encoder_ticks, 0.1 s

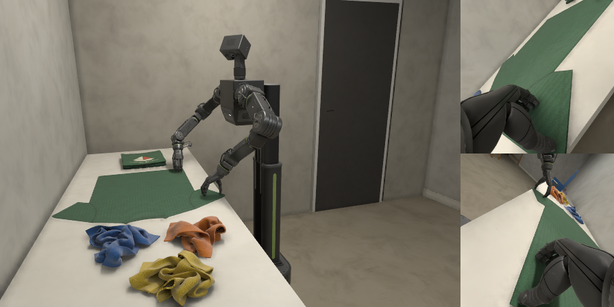R joints 28 63 -66 104 90 -39 -59, 367 -214 817, 0 0 -100, 18 98 0, 61, tips 13 3 105, 18 76 105, 4 76 105, -10 77 102, -23 78 91. L joints 17 76 -83 129 -18 -46 89, 280 254 818, 0 0 -100, -98 21 0, 62, tips 13 -2 105, 18 -77 105, 3 -77 105, -10 -77 102, -23 -77 91. Torso joints 810. Base. Camera 606 1675 1372, -27 -93 -24, -96 29 -2
2367,2764,1292,3231,3071,1601,1377,61,13,3,105,18,76,105,4,76,105,-10,77,102,-23,78,91,2241,2917,1099,3519,1847,1522,3066,62,13,-2,105,18,-77,105,3,-77,105,-10,-77,102,-23,-77,91,810,0,0,2048

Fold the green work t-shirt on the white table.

2367,2762,1292,3228,3072,1601,1375,62,13,2,105,18,77,105,3,76,105,-10,77,102,-23,78,91,2241,2916,1100,3516,1847,1522,3066,62,13,-3,104,18,-76,105,3,-76,105,-10,-78,102,-23,-78,91,810,0,0,2048
